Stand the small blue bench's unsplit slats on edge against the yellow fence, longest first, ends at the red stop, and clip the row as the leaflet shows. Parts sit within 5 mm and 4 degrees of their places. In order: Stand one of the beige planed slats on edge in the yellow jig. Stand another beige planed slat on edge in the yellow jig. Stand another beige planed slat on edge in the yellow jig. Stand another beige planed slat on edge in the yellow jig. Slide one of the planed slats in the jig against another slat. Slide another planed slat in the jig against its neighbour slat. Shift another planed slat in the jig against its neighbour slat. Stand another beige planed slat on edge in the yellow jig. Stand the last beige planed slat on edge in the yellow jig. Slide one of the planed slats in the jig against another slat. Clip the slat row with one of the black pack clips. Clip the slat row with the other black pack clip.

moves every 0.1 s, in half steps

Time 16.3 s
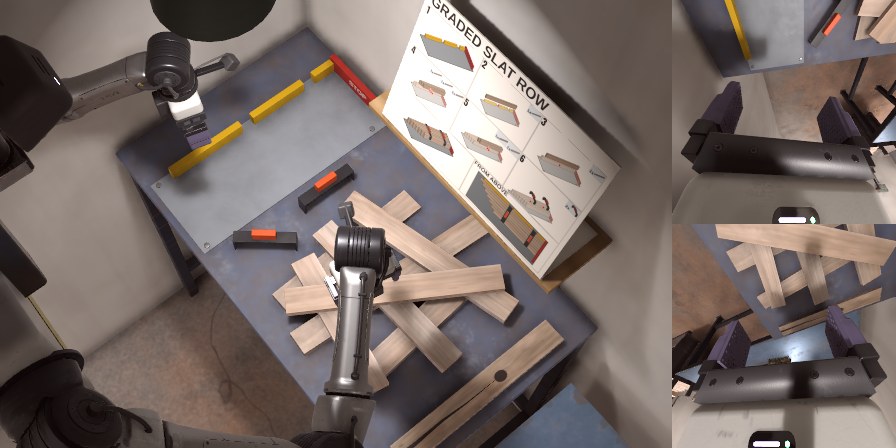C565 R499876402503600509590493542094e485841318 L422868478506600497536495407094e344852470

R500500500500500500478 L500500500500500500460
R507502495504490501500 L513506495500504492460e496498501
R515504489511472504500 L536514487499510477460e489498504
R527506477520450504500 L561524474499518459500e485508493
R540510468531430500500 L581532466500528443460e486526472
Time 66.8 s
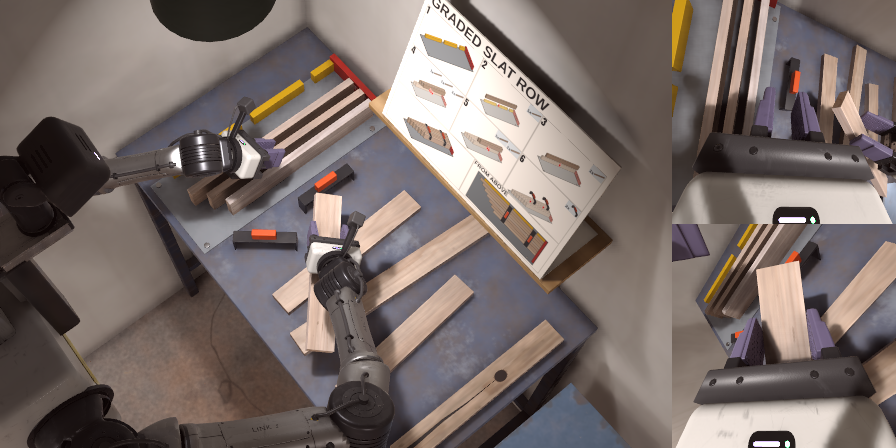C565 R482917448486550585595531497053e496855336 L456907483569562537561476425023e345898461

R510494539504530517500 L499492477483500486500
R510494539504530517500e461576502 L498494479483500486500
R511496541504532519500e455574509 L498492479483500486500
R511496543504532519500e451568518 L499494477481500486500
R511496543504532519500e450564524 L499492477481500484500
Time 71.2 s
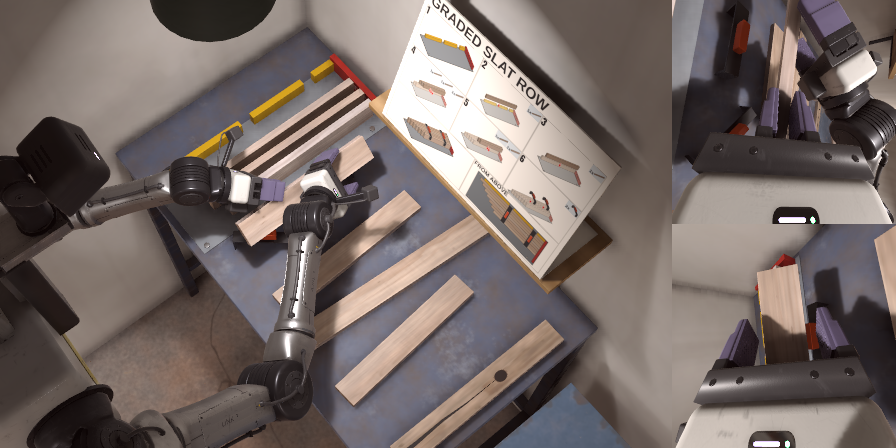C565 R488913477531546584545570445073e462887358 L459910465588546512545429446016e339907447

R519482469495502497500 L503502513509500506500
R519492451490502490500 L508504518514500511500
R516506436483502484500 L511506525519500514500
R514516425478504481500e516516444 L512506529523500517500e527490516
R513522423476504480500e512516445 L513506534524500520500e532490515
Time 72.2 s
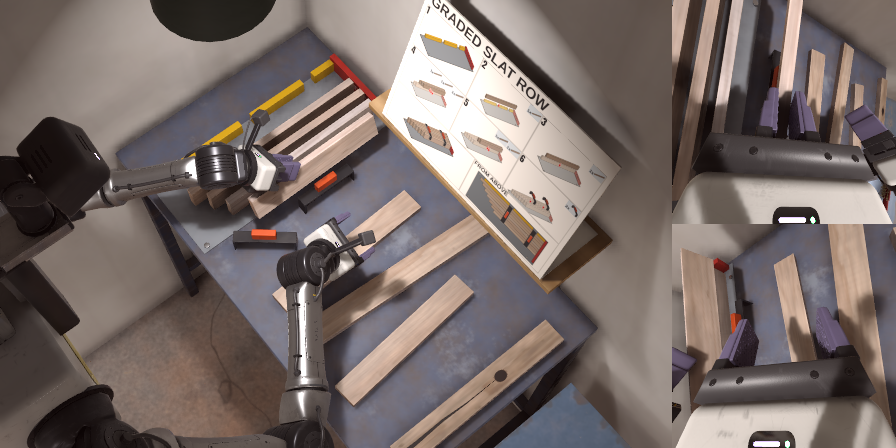C565 R495918444550559563556533424073e471892332 L464913479572562532560468427016e352900457

R514548417474504478500 L519514543526502520500
R513548423474504480500 L523520546524502520500
R510544433478504481500 L522520548521500517500
R507532450485502486500 L518518539516500512500e530490502
R505522468490502492500 L513514527511500506500
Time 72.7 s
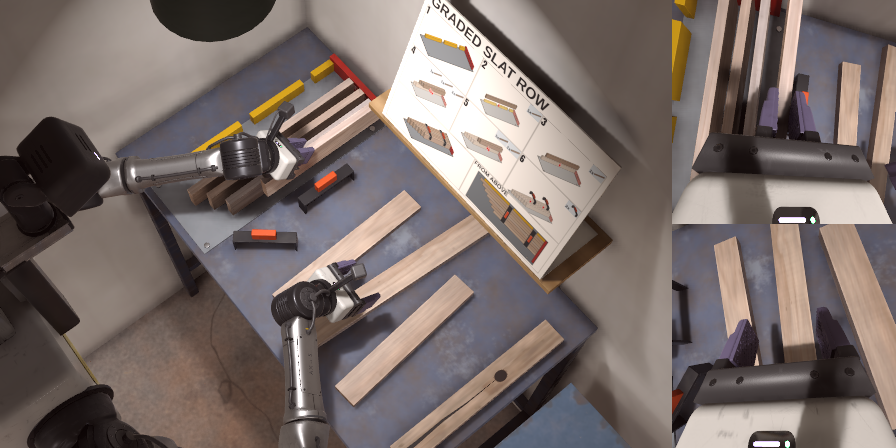C565 R499930424564561548557504418073e471893320 L470918491561565545563495422016e362895461

R503510484 L506508511505500503500
R501504496498500500500 L501500504
hold
hold
R502506502 L500516500
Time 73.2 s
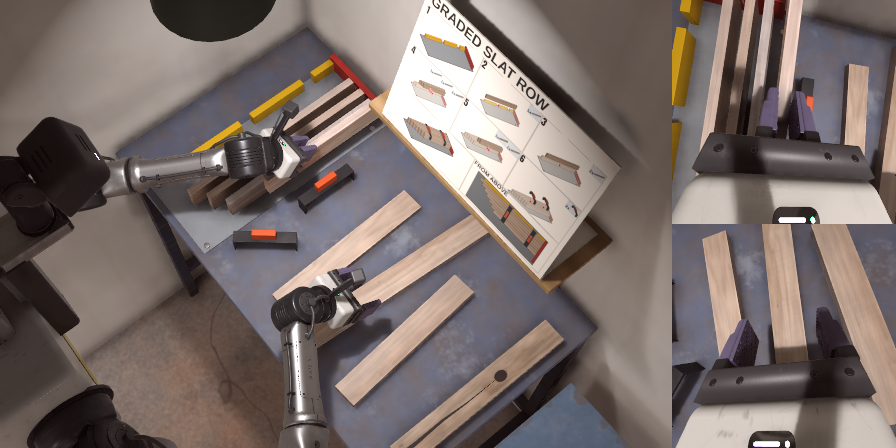C565 R499932421565561545557500418073e471893319 L471919493560565547563499422016e363895461

R505512505 L500534502
R510524508 L498544500
R514534509500500498500 L498544500
R514538511 L500544500
R512538509 L502540502
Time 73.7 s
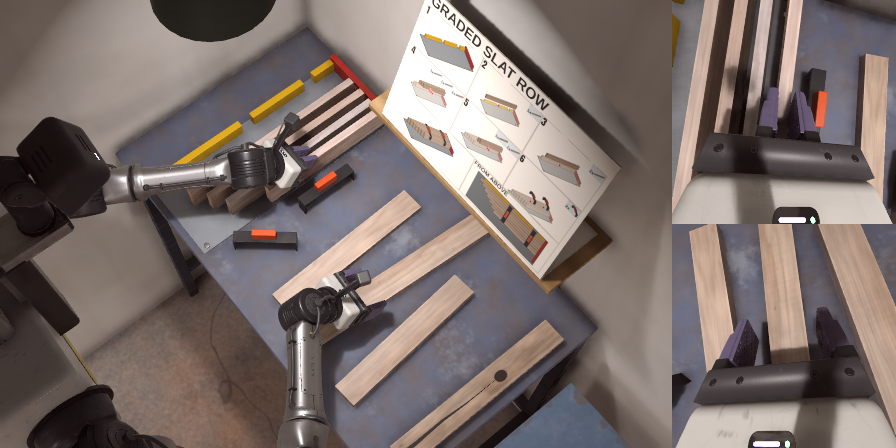C565 R502939423566560545557499418073e469894322 L471930493560565547563499422016e363897458

R511534506 L500530502
R507526506 L497518503
R503518503 L495510503
R502510502 L498504502
R502504500
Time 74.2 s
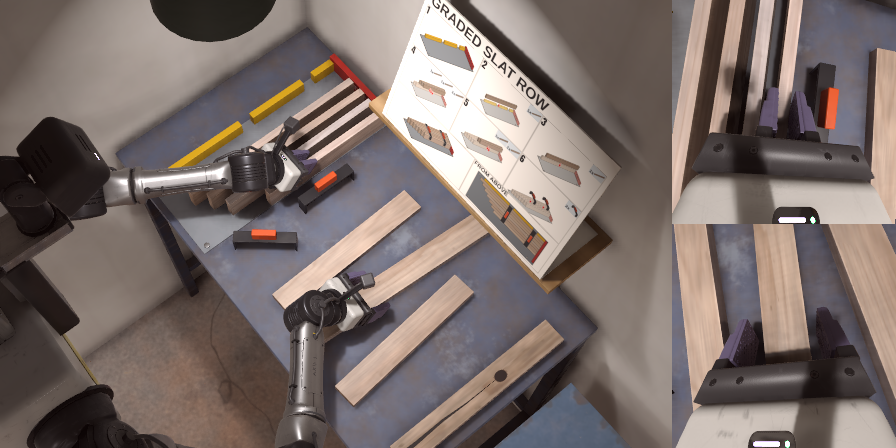C565 R504946424566560545557500418073e468895325 L471935494560565547563499422016e363897457

hold
hold
R500500500500500500470 L498500498500500498510
L499500496500500498507
L497500495
hold
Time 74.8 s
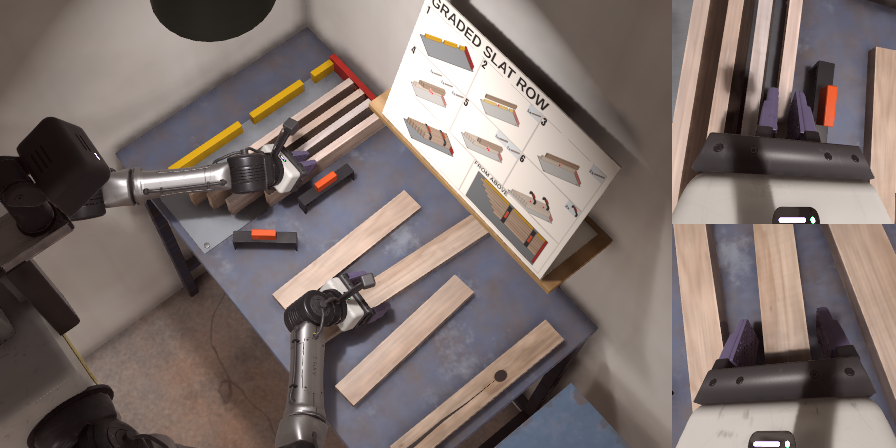C565 R504946424566560545557500418069e468895325 L470935493560565547563499422020e363898457

L498498500
L498496500
L498492500
R500498500 L500486498
R500492500 L502470498
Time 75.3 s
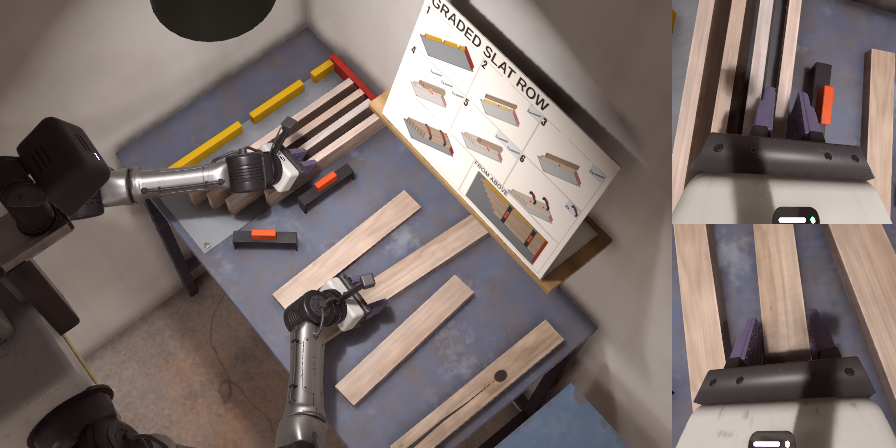C565 R504946424566560545557500418053e468895325 L470932493560564547563499422023e362898457

R500482500 L502454498498500500500e499496506
R500464502502500500500 L506440499495500497500
R497448505504500501500 L509432498493500494500
R484438515509500504500 L511424498491500492500
R470434526514498509500 L511424496488500489500
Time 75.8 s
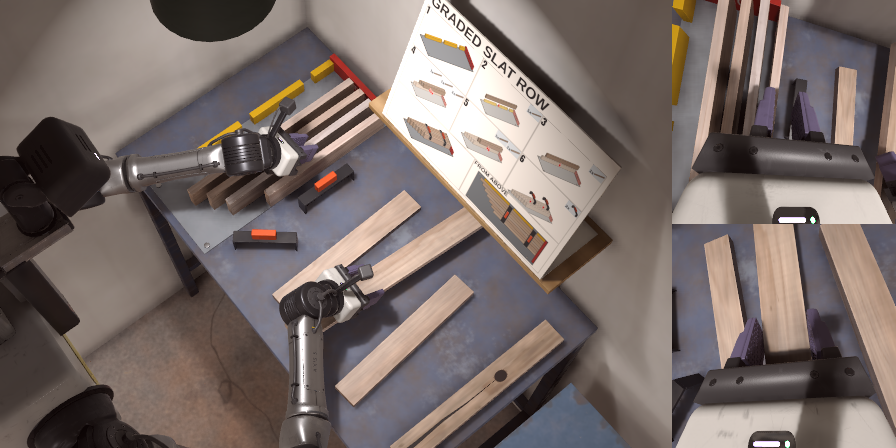C565 R501933426564560548557505418053e470893323 L472915492563564544562491422023e362895461

R455430539521496515500 L511440494483500486500
R445430547526496520500 L513458495479500483500
R440440550528498520500e479514520 L514476493478500481500e504504493
R440456550529498519500 L514486493476500480500
R438472550528496520500 L512492490472500478500
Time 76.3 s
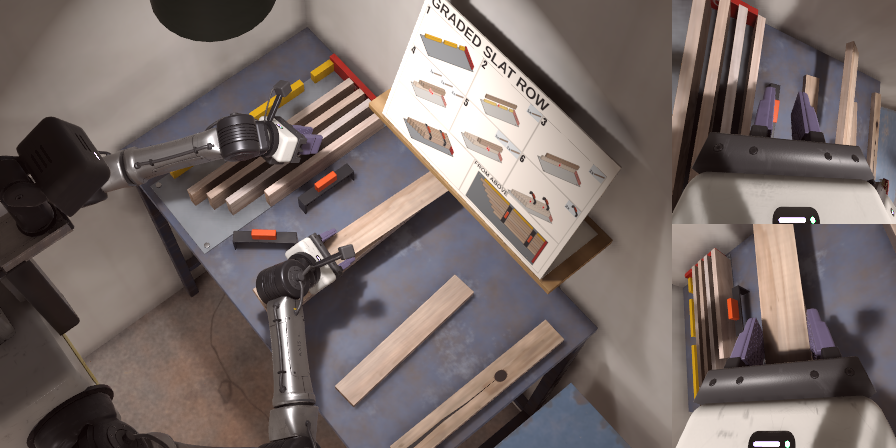C565 R487919438553558562556532423053e467895327 L475906491572561532559468426023e363894462

R438480552530496521500 L514488493472500478500
R438486552530496521500 L513488495474500478500
R440488548528498520500 L511490494474500478500
R441488547526498520500 L511490494474500478500
R443488545525496518500 L511490494476500480500e503508488
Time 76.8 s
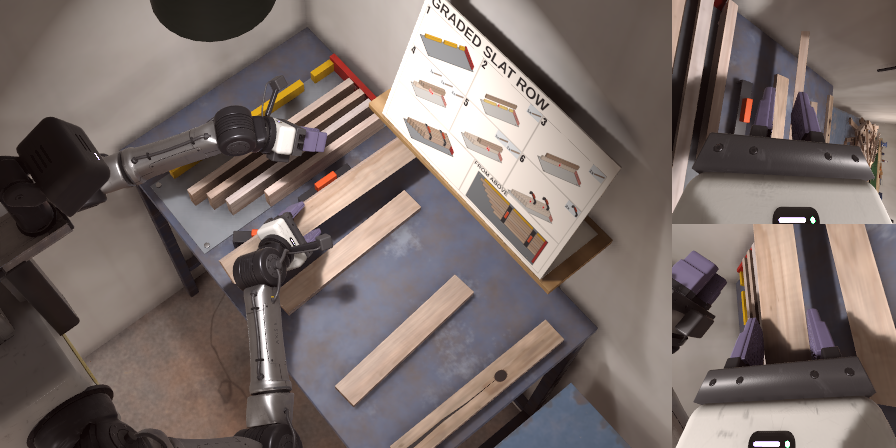C565 R471915451540548578548561437053e457901334 L478903489584551518550439438023e362895460

R458490534520498512500 L509490496481500484500
R475494519512500509500 L507494495488500489500
R490496508
R498498502502498500500
R500498500
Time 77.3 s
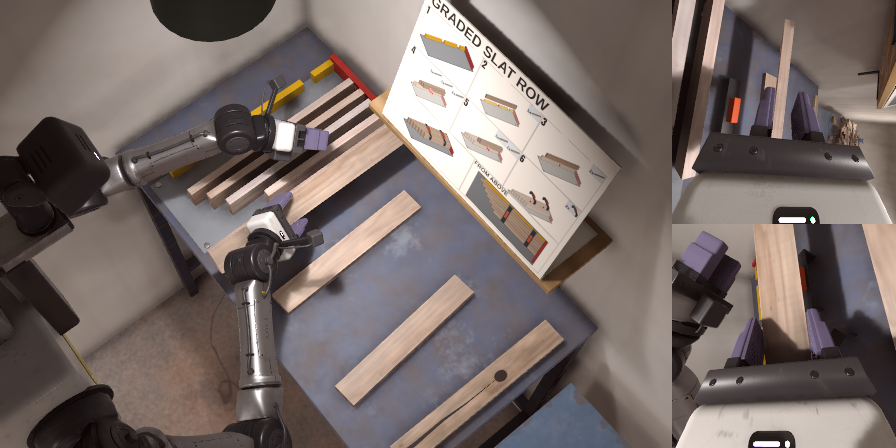C565 R464913456535543583544570445053e453903337 L480902488588545513544429445023e362896459

R500498500502500498500
hold
R500500500
L502502498500500500511
L506508493
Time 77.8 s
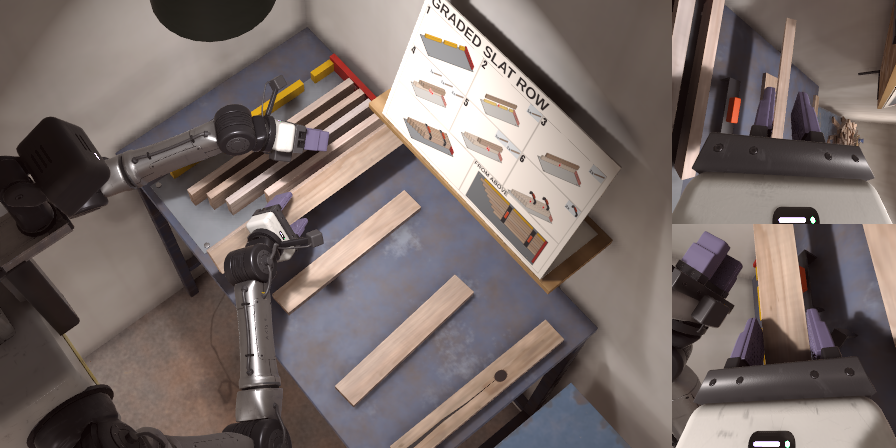C565 R464913457536542583545571445053e452903337 L480902488588545513544429445023e362896459

L511518486
L517528477498500502500
L520534472
L517528477
L509518486
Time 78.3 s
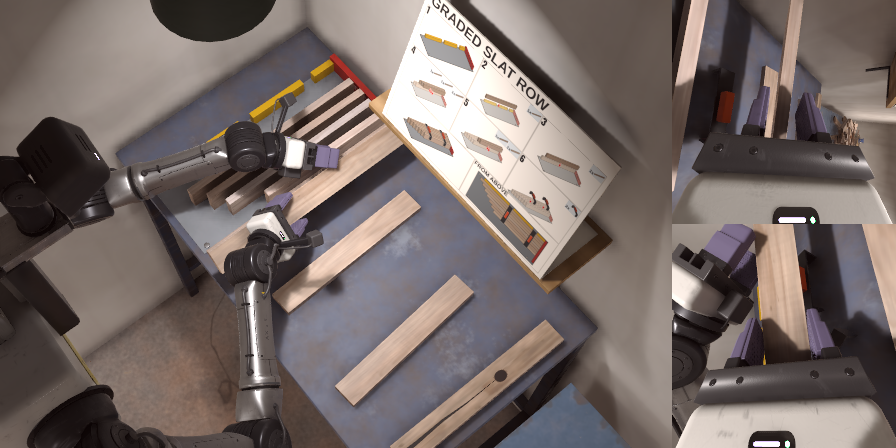C565 R465913456536542583545571445053e452903337 L484909482588546512545429445034e365898455

hold
hold
hold
L500500500500500500473
hold
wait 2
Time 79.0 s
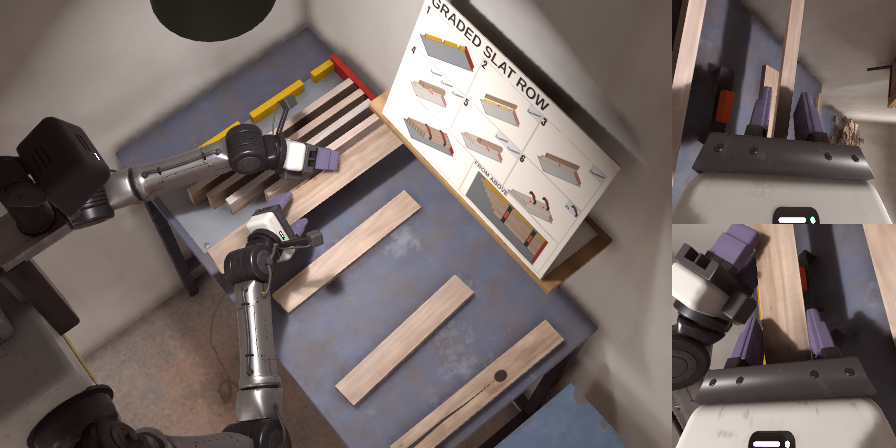C565 R464913456536542583545571445053e452903337 L484910482588546512545429445025e366898454

hold
hold
hold
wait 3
R500500502500500500519 L500500502
R497500503 L499500504
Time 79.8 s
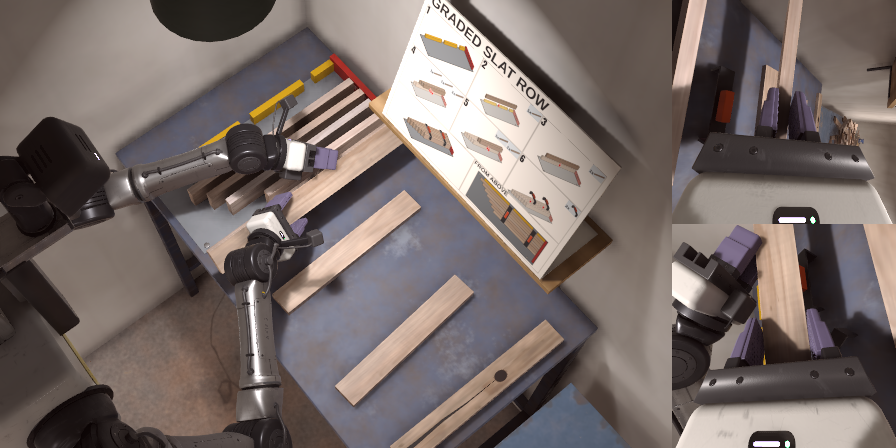C565 R464914457535543583545571445053e453903337 L484910482588546512545429446016e366898454

R497498505 L497500505
R495498505 L495500505
R495500505 L494500507
R495500505 L494498507
R500496502 L494498509
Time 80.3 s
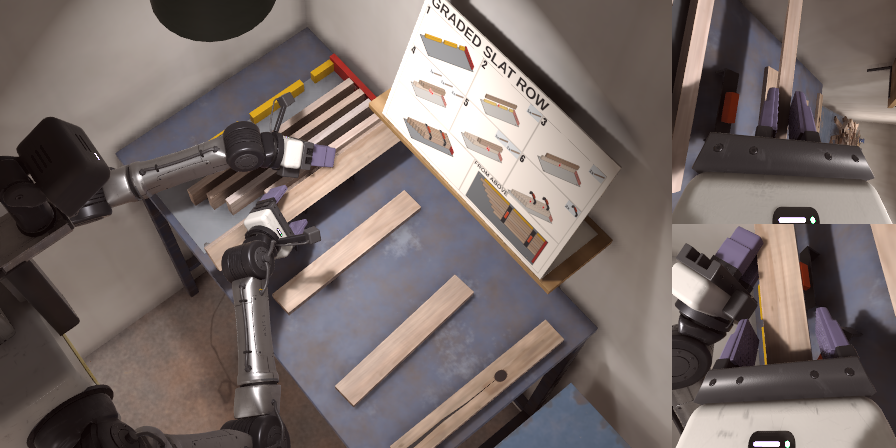C565 R463913458535543583545571445072e452903338 L483910483588546513545429445016e365898455

R508490493 L494498511
R517484485498500498500 L491500514503498503500
R524480483497500497500 L489502520507500506500
R533490489490500492500 L483504531514500511500e493492515
R542504497483500486500 L476504546521500517500e491488521
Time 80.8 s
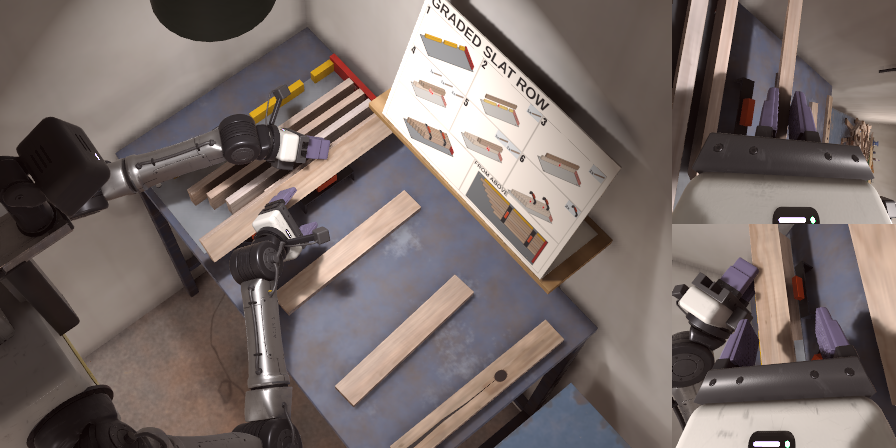C565 R469910455537546581548565441072e457900336 L480911489585550517549437440016e363897458

R549516502478498481500 L469506557524500522500e490484528
R553522503476498480500 L466506562527500524500
R554524506474498480500 L466506560528500522500
R552524505474498480500 L467506556526500522500
R552526505474498478500 L469506557526500522500
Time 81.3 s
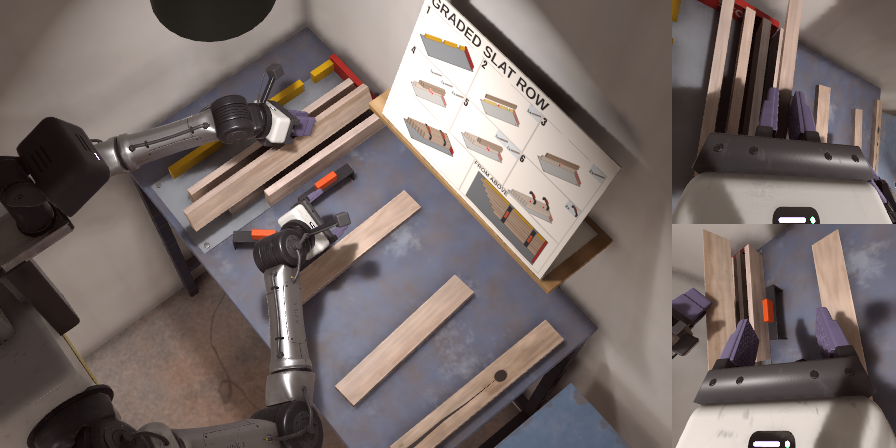C565 R484916456546555569559539430072e466893341 L471913505574560531559466427016e359892466

R554530506474500478500 L467508558526500522500
R554538506474500480500 L463512566524498522500e489484522
R552546505472498480500 L460516573522498519500e489484520
R550546505474498480500 L459520575521500517500e487482522
R544542505478498481500 L460520569517500514500e488482520
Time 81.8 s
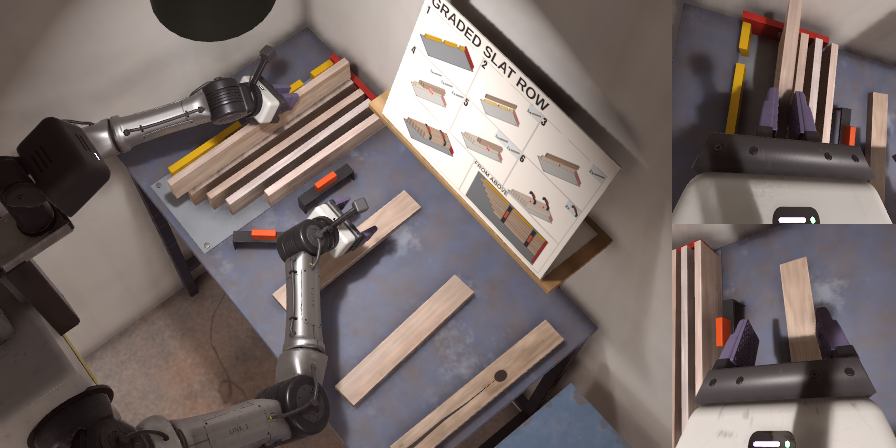C565 R498928457557561556565509424072e468887350 L461917524563564545563493422016e356887473

R533532501483500486500 L470516553512500511500e493486515
R522520501490500492500 L481510533507500508500e496492509
R513510499495500495500 L491504514
hold
hold
L500500500
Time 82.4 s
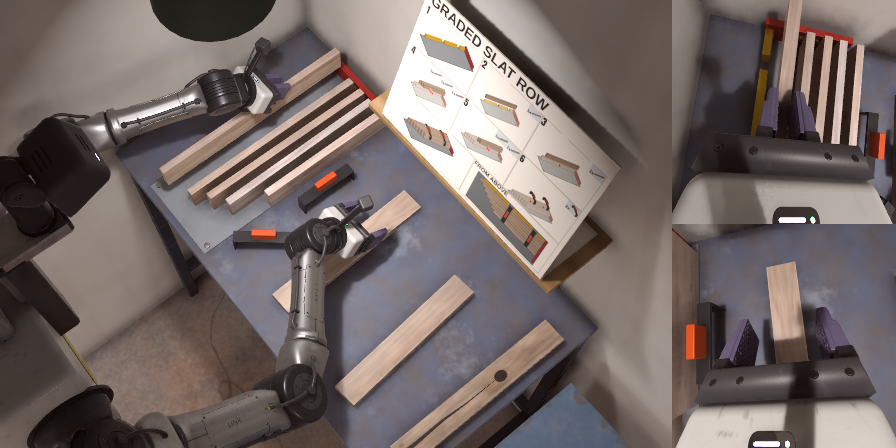C565 R502931458560561551565500424072e468885354 L457919530560564548563500422016e355885475

L500500502
L493504513
L485506521498500502500
L488516518
L497526505500500502500
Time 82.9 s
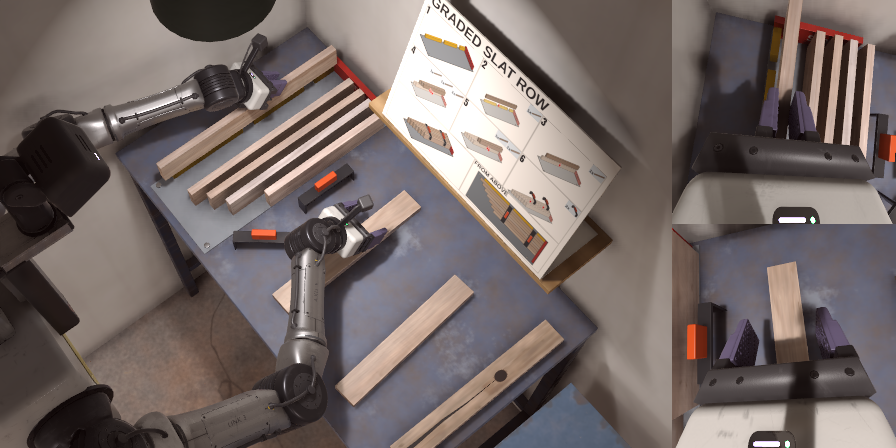C565 R502931458560561551565500424072e468885354 L455921534560565548563499422016e354884476

L502536498e509500496
L500542498e508496500
L500542502e511498498
L500540502
R500500500 L501530506
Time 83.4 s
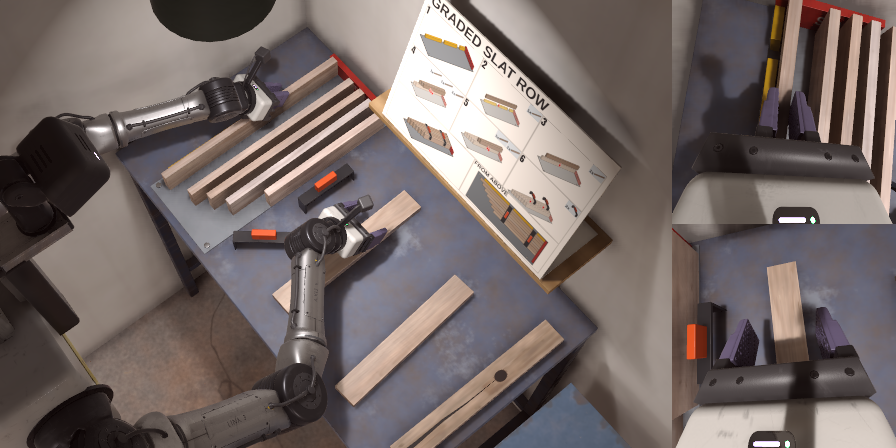C565 R502931458560561551565500424072e468885354 L455932534559565548563500422016e357884475

L500520510e513492505
L501510513e510486510
L504504511e510486510
hold
hold
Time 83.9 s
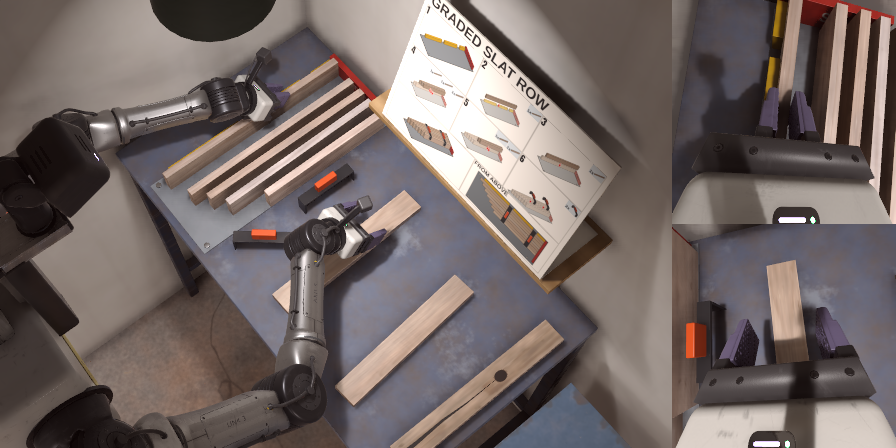C565 R502932457560561551565500424072e467885354 L455935535560565547563499422016e359882476

hold
L502502509
hold
Le510506490
Le512516482
Le513520478
Le515520477
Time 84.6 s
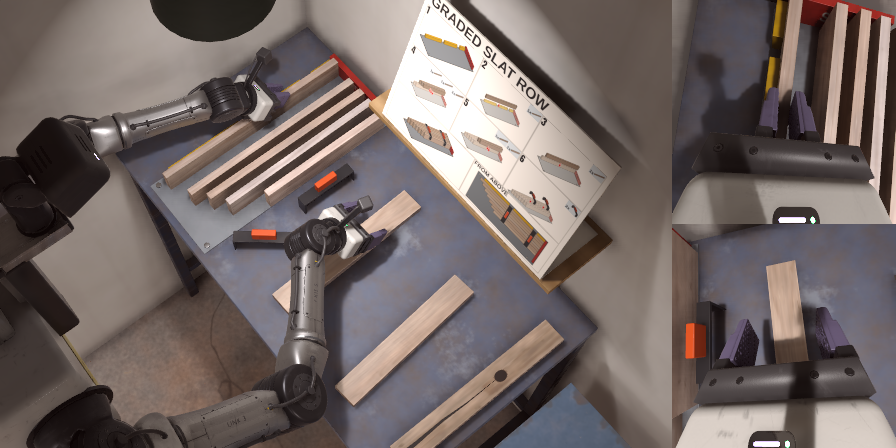C565 R502932457560561551565500424072e468885354 L455935535560565547562499422016e360885473

Le517516477
hold
hold
hold
hold
L503500507500498500510
